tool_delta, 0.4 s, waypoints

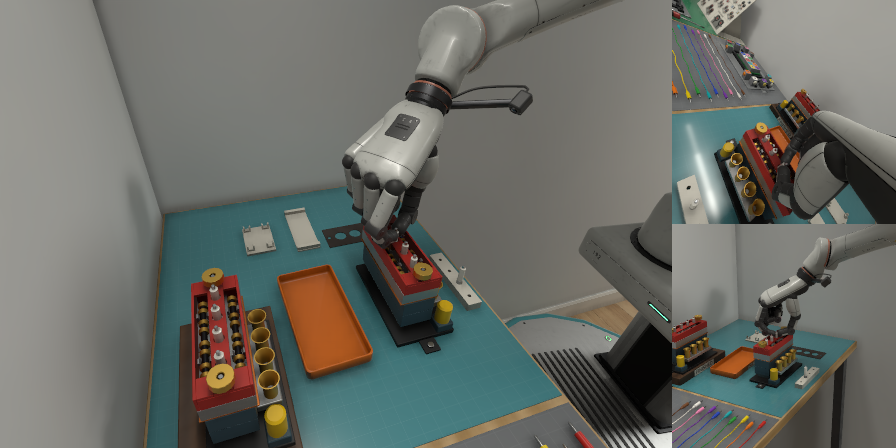R 87 353 445, -4 100 -5, -65 -7 -76, 0, tips 25 53 153, 26 77 156, 9 64 89, -14 61 80, -31 59 73. Base. Camera 462, 1 59 81, 100 -1 0

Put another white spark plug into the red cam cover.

R502497518501500500501t505526485i506476484m500500500r499500500l501499501 B500500500
